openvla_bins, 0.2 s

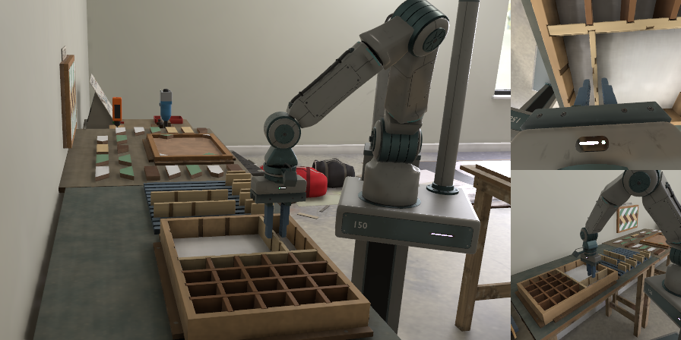R 44 133 1211, -5 96 26, -96 3 -29, 21. Base. Camera 502, 5 -96 -26

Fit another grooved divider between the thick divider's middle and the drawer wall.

119 111 135 129 105 122 49 128 128 128
